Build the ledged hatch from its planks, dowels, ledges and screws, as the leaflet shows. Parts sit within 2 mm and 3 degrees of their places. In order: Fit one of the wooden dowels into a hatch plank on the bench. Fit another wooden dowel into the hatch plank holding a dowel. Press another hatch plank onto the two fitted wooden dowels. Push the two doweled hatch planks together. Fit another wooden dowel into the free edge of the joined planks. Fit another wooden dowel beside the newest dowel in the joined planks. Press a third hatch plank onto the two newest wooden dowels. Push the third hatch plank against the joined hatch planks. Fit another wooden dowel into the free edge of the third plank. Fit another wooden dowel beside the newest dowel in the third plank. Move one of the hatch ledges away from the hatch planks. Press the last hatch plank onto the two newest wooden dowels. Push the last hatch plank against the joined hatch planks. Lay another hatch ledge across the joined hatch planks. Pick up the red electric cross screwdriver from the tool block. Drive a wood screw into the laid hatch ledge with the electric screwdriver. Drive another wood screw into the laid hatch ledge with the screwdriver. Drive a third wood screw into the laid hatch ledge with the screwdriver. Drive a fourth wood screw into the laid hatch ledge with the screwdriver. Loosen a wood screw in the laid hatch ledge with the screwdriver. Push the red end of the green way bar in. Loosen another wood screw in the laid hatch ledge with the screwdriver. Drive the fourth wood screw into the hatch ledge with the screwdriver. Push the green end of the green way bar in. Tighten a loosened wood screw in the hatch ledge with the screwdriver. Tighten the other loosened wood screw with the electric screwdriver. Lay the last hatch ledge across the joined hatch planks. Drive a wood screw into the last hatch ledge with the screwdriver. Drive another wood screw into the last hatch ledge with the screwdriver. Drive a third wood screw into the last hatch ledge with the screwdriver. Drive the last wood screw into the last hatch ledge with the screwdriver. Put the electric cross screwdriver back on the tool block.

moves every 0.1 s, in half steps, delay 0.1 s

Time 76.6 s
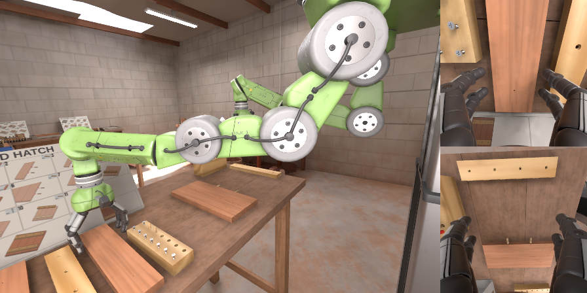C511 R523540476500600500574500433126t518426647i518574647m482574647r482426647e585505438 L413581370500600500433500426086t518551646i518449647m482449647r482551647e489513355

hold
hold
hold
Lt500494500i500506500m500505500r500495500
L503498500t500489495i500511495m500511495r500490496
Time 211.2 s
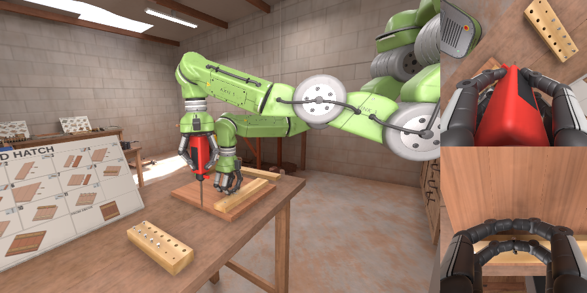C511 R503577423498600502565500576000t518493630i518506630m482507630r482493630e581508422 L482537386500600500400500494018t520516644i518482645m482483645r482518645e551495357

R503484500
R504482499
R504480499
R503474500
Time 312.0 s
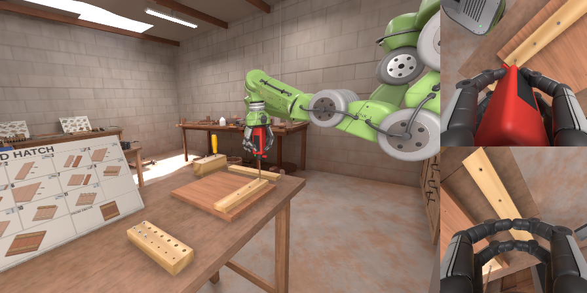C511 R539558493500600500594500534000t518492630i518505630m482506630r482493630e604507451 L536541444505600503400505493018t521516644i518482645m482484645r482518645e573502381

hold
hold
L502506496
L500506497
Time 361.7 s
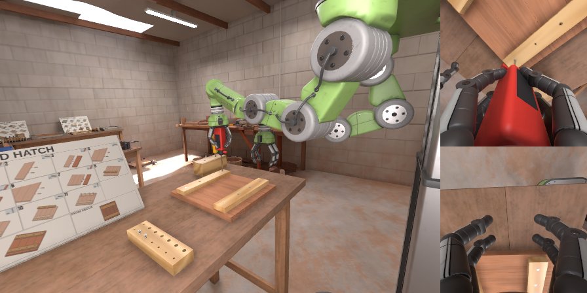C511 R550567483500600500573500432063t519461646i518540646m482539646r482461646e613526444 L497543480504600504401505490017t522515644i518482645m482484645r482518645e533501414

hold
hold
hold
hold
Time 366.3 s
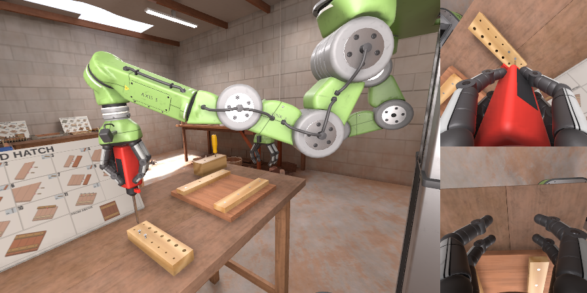C511 R549567483500600500573500432063t519461646i518540646m482539646r482461646e613526444 L438538370505600502401505491017t522515644i518482645m482484645r482518645e510497363

hold
hold
L503504497
L503514495
L505518496
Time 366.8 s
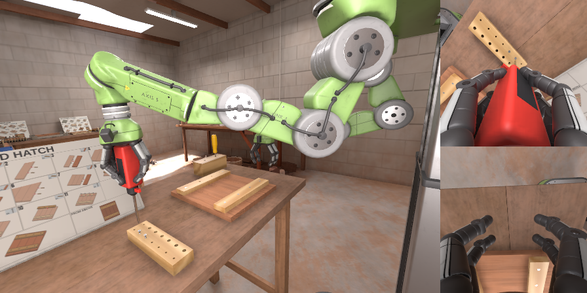C511 R549567483500600500573500432063t519461646i518540646m482539646r482461646e613526444 L439539370505600502401505491017t522515644i518482645m482484645r482518645e510499363

L504516499
L503514500
L503512500
L506508501
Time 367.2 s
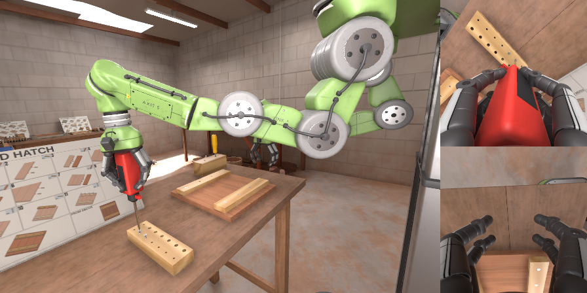C511 R549567483500600500573500432063t519461646i518540646m482539646r482461646e613526444 L439543370505600502401505491017t522515644i518482645m482484645r482518645e510501363

L507510499
hold
L504512499
hold
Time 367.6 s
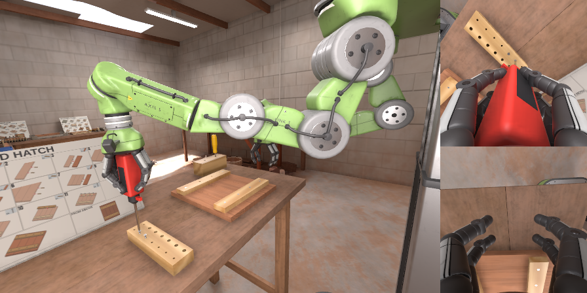C511 R550567483500600500573500432063t519461646i518540646m482539646r482461646e613526444 L439543370504600502400504491017t522515644i518482645m482484645r482518645e510502363

L504506502
L503496500
L501482502
L500456500
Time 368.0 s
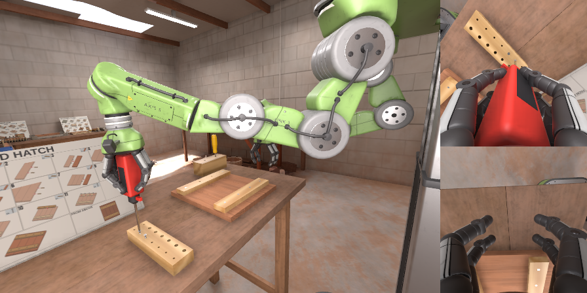C511 R549567483500600500573500432063t519461646i518540646m482539646r482461646e613526444 L439543370504600502400505491017t522515644i518482645m482484645r482518645e510502363

L504432502
L513432513
L520446530
L530466558
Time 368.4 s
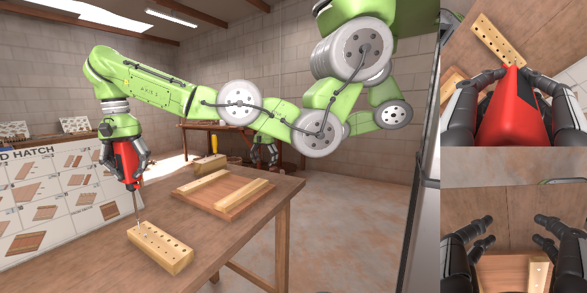C511 R549567483500600500573500432063t519461646i518540646m482539646r482461646e613526444 L440532371504600502400505491017t522515644i518482645m482484645r482518645e511492364

L541478583
L551488598
L554490603
L556492605
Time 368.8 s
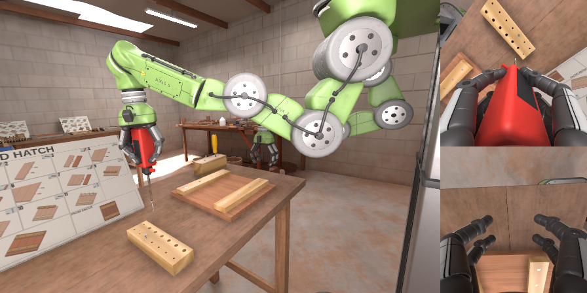C511 R549567483500600500573500432063t519461646i518540646m482539646r482461646e613526444 L447529389504600502400504491017t522515644i518482645m482484645r482518645e517491371

L556494605
L554494606
L553494604
L553492604
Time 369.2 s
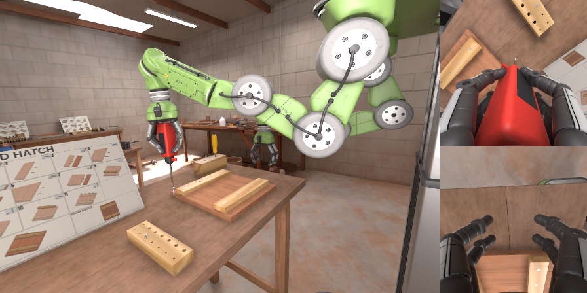C511 R549567483500600500573500432063t519461646i518540646m482539646r482461646e613526444 L457528408504600502400504491017t522515644i518482645m482484645r482518645e521491378

L554492603
L554492603
L554494603
L554494603
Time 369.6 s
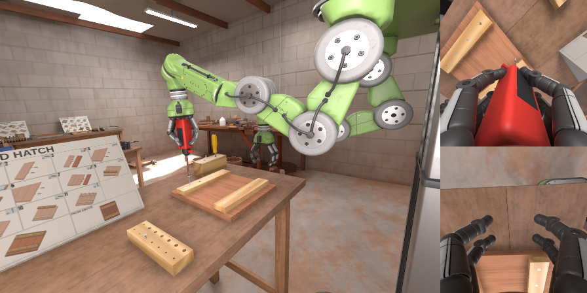C511 R549567483500600500573500432063t519461646i518540646m482539646r482461646e613526444 L468527432505600502400505491017t522515644i518482645m482484645r482518645e525491390

L553494601
L552492603
L552494600
L547500591e506498555
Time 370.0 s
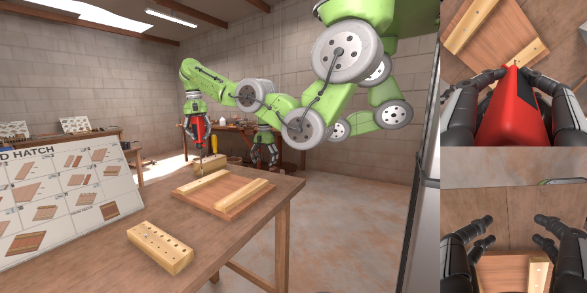C511 R549567483500600500573500432063t519461646i518540646m482539646r482461646e613526444 L478527454505600501401505491017t522515644i518482645m482484645r482518645e526490402

L540510573
L524522545
L511530517e502522509
L503522500
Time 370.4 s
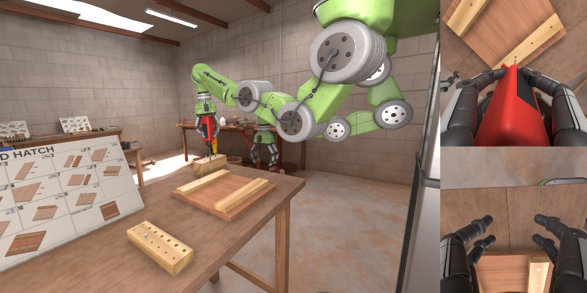C511 R550567483500600500573500432063t519461646i518540646m482539646r482461646e613526444 L485530468505600501400505491017t522515644i518482645m482484645r482518645e527493408

hold
L499498496
hold
hold
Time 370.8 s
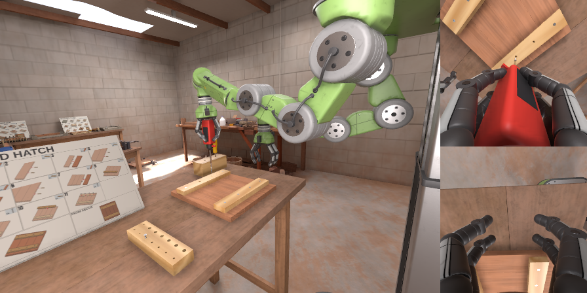C511 R549567483500600500573500432063t519461646i518540646m482539646r482461646e613526444 L485533467505600502400505491017t522515644i518482645m482484645r482518645e527493408

hold
hold
L502496496
hold
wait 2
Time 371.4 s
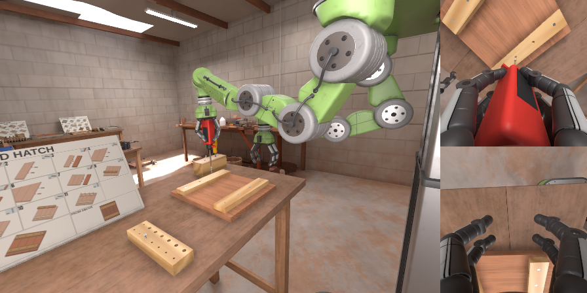C511 R549567483500600500573500432063t519461646i518540646m482539646r482461646e613526444 L485533467505600502400505491017t522515644i518482645m482484645r482518645e527494408

L501504494
L499510490
L501514492
L502512496
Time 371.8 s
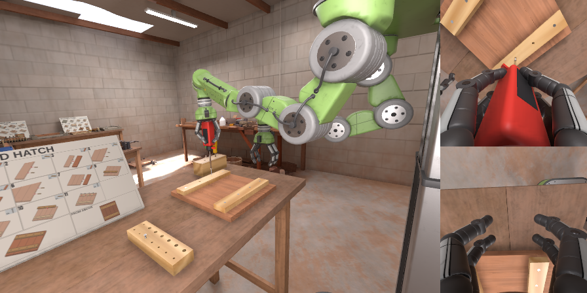C511 R549567483500600500573500432063t519461646i518540646m482539646r482461646e613526444 L485535466505600502400505491017t522515644i518482645m482484645r482518645e528495407

L502516499
L502518499
L502520496
L503522495
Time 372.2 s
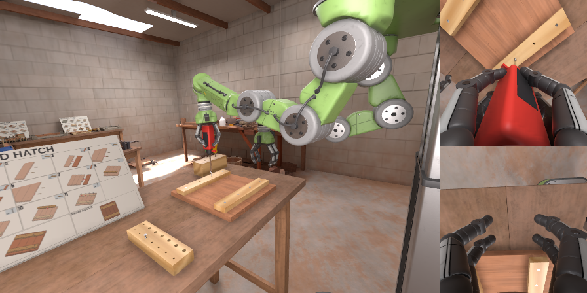C511 R549567483500600500573500432063t519461646i518540646m482539646r482461646e613526444 L485539466505600502400505491017t522515644i518482645m482484645r482518645e528499407

L502514496
hold
hold
L500502497
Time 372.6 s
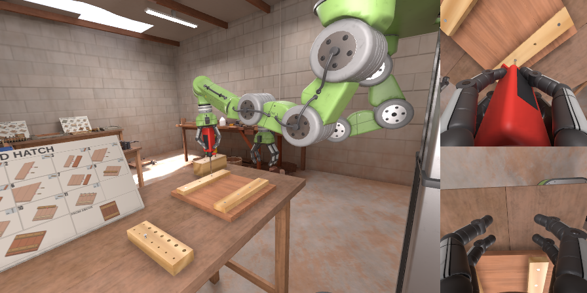C511 R550567483500600500573500432063t519461646i518540646m482539646r482461646e613526444 L485541466505600502400505491017t522515644i518482645m482484645r482518645e528500407

L500504497
L501512494
L501520492
L501522492e500510497
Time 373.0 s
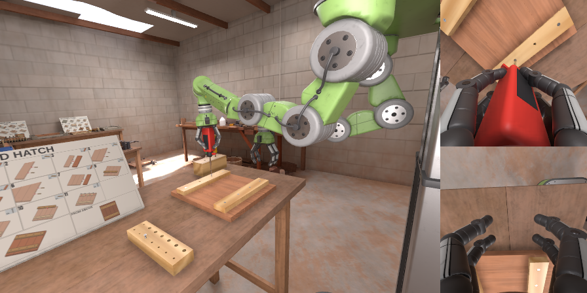C511 R550567483500600500573500432063t519461646i518540646m482539646r482461646e613526444 L485541466504600503400504491017t522515644i518482645m482484645r482518645e528501406

L501524494e500508500
Le500508500
L499524496
L501524494
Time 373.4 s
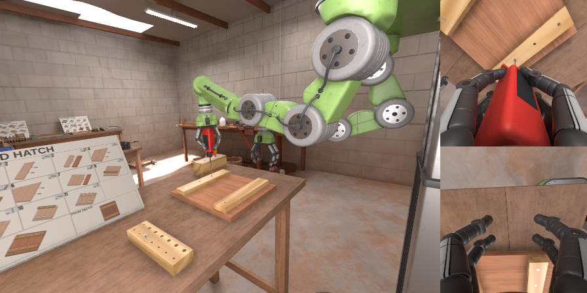C511 R550567483500600500573500432063t519461646i518540646m482539646r482461646e613525444 L485541466504600504400504491017t522515644i518482645m482484645r482518645e528501406

L501524494
L501524494
L501524494
L501524494
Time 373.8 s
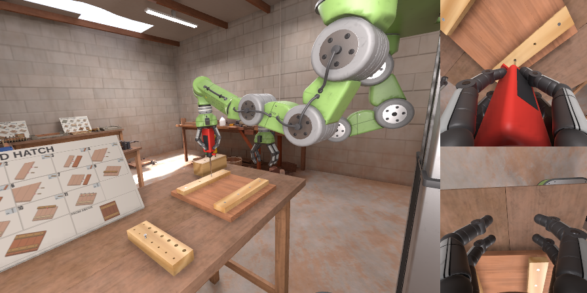C511 R550567483500600500573500432063t519461646i518540646m482539646r482461646e613525444 L485541466504600504401505491017t522515644i518482645m482484645r482518645e528501406

L501524494
L501524494
L501524494
L501524494
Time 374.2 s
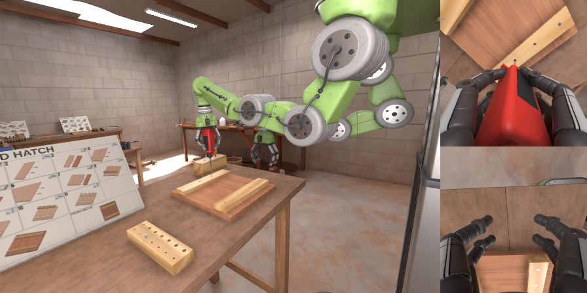C511 R550567483500600500573500432063t519461646i518540646m482539646r482461646e613525444 L485542466504600504401505491017t522515644i518482645m482484645r482518645e528501406

L502524496
L502524496
L501524494
L501524494
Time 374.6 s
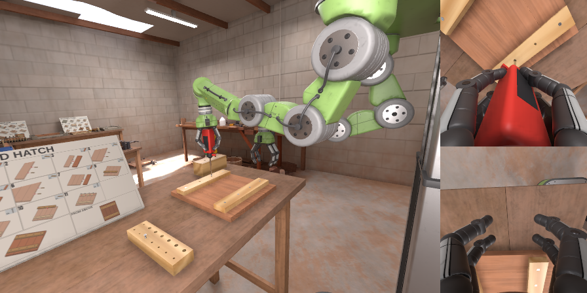C511 R550567483500600500573500432063t519461646i518540646m482539646r482461646e613525444 L485542466504600504401505491017t522515644i518482645m482484645r482518645e528502406

L501524494
hold
L502524493
L503526495
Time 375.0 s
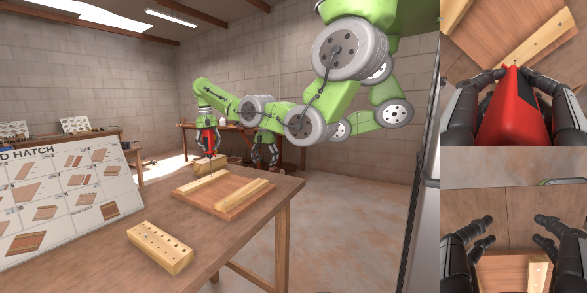C511 R550567483500600500573500432063t519461646i518540646m482539646r482461646e613525444 L485543466504600504401505490017t522515644i518482645m482484645r482518645e528502406

hold
hold
L501526494
hold
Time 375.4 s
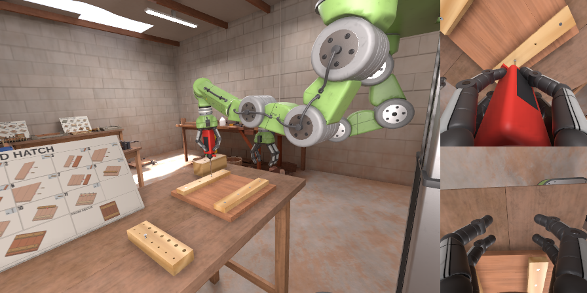C511 R550567483500600500573500432063t519461646i518540646m482539646r482461646e613525444 L485543466504600504401504490017t522515644i518482645m482484645r482518645e528502406

L501526494
hold
hold
L501526494
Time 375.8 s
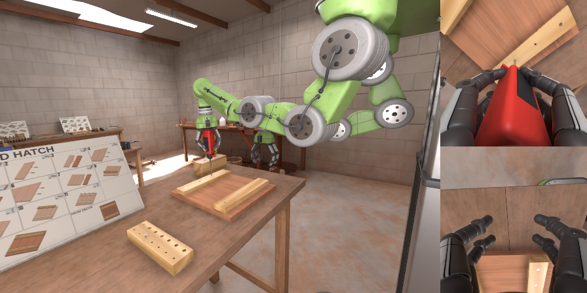C511 R550567483500600500573500432063t519461646i518540646m482539646r482461646e613525444 L485543466504600504401504490017t522515644i518482645m482484645r482518645e528502406

hold
hold
L502526496
hold
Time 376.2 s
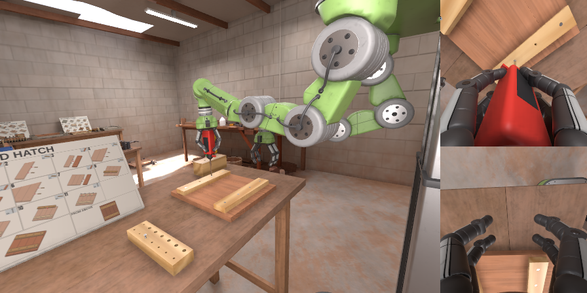C511 R550567483500600500573500432063t519461646i518540646m482539646r482461646e613525444 L485544466504600504401505490017t522515644i518482645m482484645r482518645e528503406

hold
hold
hold
hold
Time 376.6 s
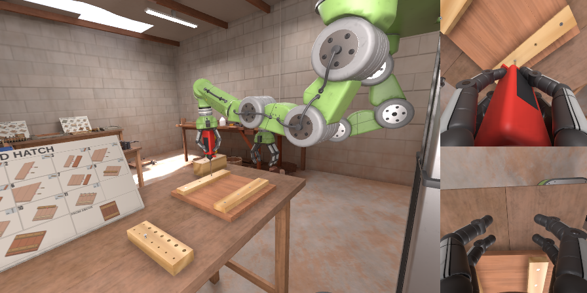C511 R550567483500600500573500432063t519461646i518540646m482539646r482461646e613525444 L485544466504600504401505490017t522515644i518482645m482485645r482518645e528503406

hold
L502514496
L502504499
L501490502
L502476499
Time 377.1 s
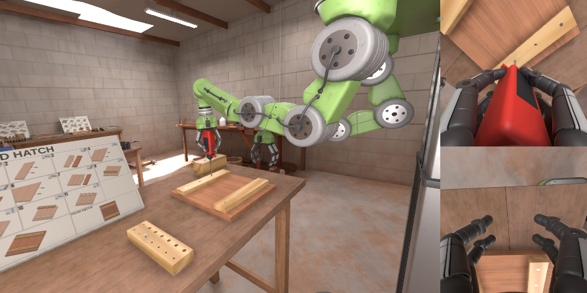C511 R550567483500600500573500432063t519461646i518540646m482539646r482461646e613525444 L485544466504600503401505490017t522515644i518482645m482485645r482518645e528502406

L502458493
L499448483
L488456461
L476470437
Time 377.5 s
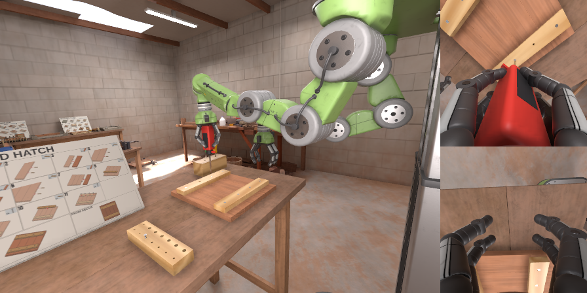C511 R550567483500600500573500432063t519461646i518540646m482539646r482461646e613525444 L484536464504600502400505491017t522515644i518482645m482484645r482518645e528496404

L467486416
L461492403
L459496394
L459494394
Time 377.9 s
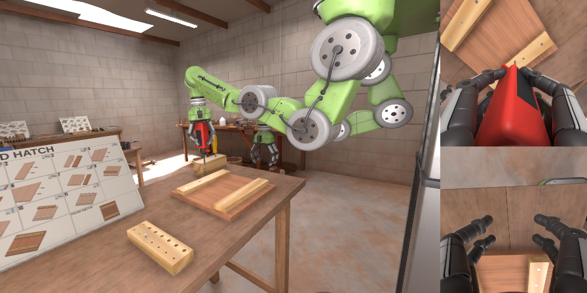C511 R549567483500600500573500432063t519461646i518540646m482539646r482461646e613525444 L477533447504600503400504491017t522515644i518482645m482484645r482518645e528495393

L460494395e492502452
L460496395e490504454
L458496397e490502456
L457494395e488496458
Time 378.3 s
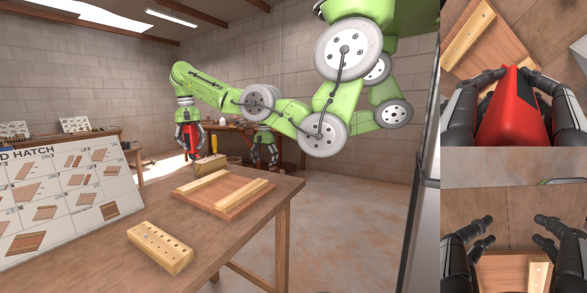C511 R549567483500600500573500432063t519461646i518540646m482539646r482461646e613526444 L470533428504600503400505491017t522515644i518482645m482484645r482518645e527496385

L457496395e485496460
L457496395e482496463
L458498397
L460494398
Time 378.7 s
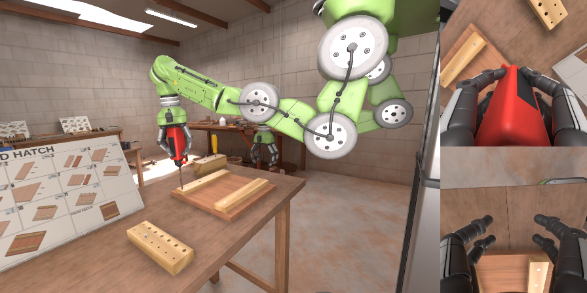C511 R549567483500600500573500432063t519461646i518540646m482539646r482461646e613525444 L459533404505600503401505491017t522515644i518482645m482484645r482518645e524495374

L464492397
L464492397
L461494397498502501500e471496465
L461496400
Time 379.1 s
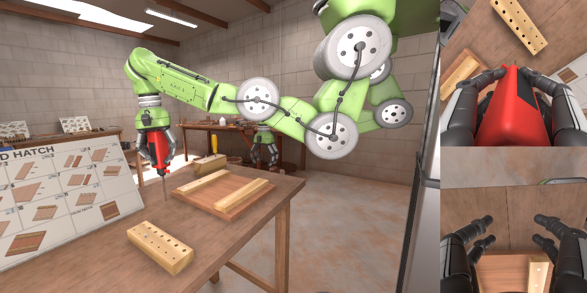C511 R549567483500600500573500432063t519461646i518540646m482539646r482461646e613526444 L451532383505600503401505491017t522515644i518482645m482484645r482518645e520493366

L465502412
L475510430
L488522461
L497528484
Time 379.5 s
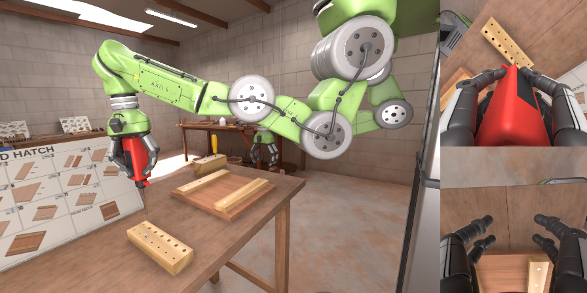C511 R549567483500600500573500432063t519461646i518540646m482539646r482461646e613526444 L444534366505600503400505492017t522515644i518482645m482484645r482518645e515495361

L503520497
hold
hold
hold
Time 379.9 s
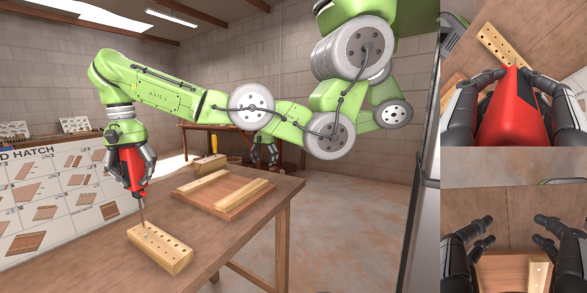C511 R549567483500600500573500432063t519461646i518540646m482539646r482461646e613526444 L444538365505600502400505492017t522515644i518482645m482484645r482518645e515497361

hold
hold
L504496502
L505494503
hold
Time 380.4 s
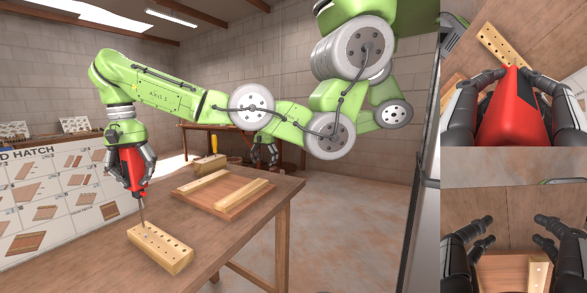C511 R549567483500600500573500432063t519461646i518540646m482539646r482461646e613526444 L444538366505600502400505492017t522515644i518482645m482484645r482518645e515497361

hold
hold
L503506497
L503516495
L503520495
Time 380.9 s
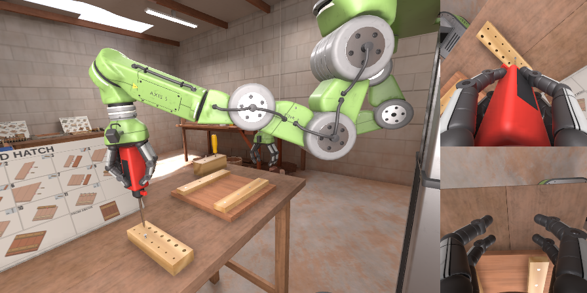C511 R549567483500600500573500432063t519461646i518540646m482539646r482461646e613526444 L444538366505600502400505492017t522515644i518482645m482484645r482518645e515498361

L503518497
L506514501
L506510501
L506508501
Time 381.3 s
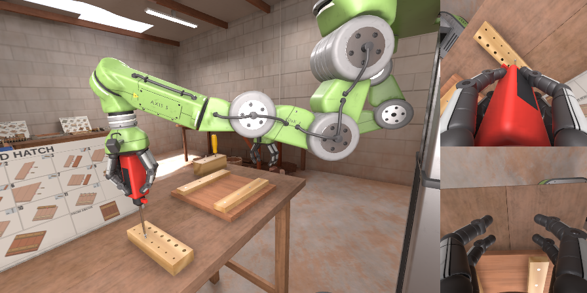C511 R549567483500600500573500432063t519461646i518540646m482539646r482461646e613526444 L444543365505600502400505492017t522515644i518482645m482484645r482518645e516501360

L506508501
L506508501
hold
hold
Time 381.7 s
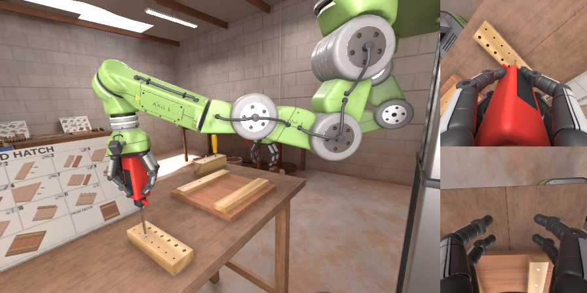C511 R550567483500600500573500432063t519461646i518540646m482539646r482461646e613526444 L445543365504600502400504492017t522515644i518482645m482484645r482518645e516502361

hold
L502498499
L500482500
L499458498
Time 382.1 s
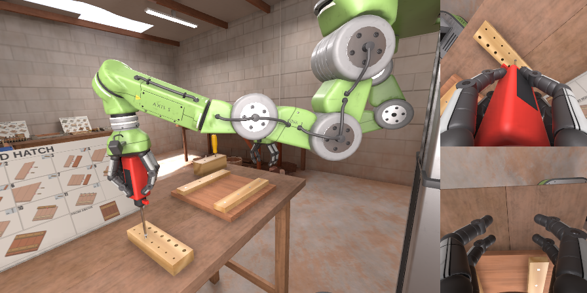C511 R549567483500600500573500432063t519461646i518540646m482539646r482461646e613526444 L445543365505600502400505492017t522515644i518482645m482484645r482518645e516502361

L501434502
L509434514
L514444530
L522464557
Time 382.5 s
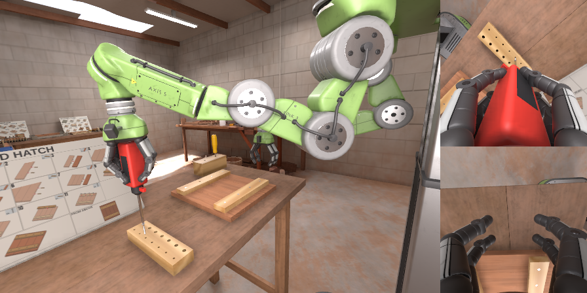C511 R549567483500600500573500432063t519461646i518540646m482539646r482461646e613526444 L445533367505600502400505492017t522515644i518482645m482484645r482518645e516493362

L529476585
L536490600
L537490607
L540492607
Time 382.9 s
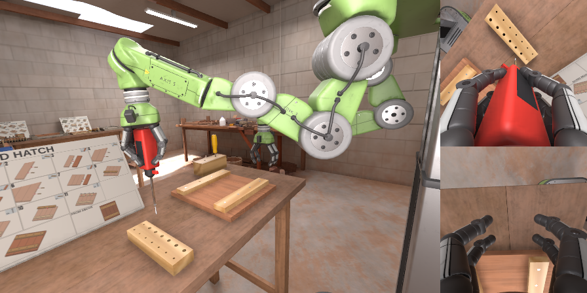C511 R549567483500600500573500432063t519461646i518540646m482539646r482461646e613526444 L450529384504600502400505492017t522515644i518482645m482484645r482518645e520491369

L538492609
L539494606
L537492607
L537492607
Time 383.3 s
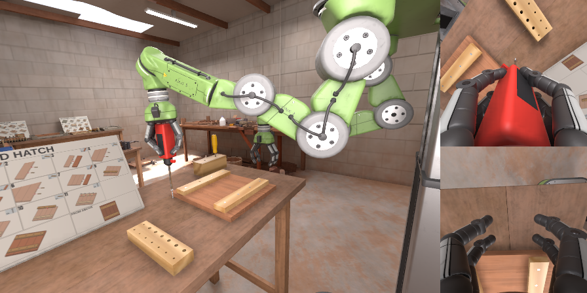C511 R549567483500600500573500432063t519461646i518540646m482539646r482461646e613526444 L457528406505600501400505492017t522515644i518482645m482484645r482518645e522491378

L538492609
L540492607
L539492606
L537492604
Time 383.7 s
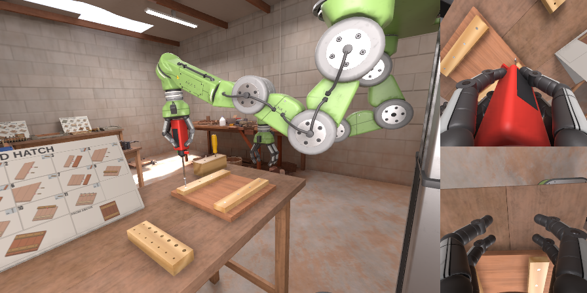C511 R549567483500600500573500432063t519461646i518540646m482539646r482461646e613526444 L464527429505600501400505492017t522515644i518482645m482484645r482518645e522490389

L537494604
L533500592
L527510576
L516522544e500514526
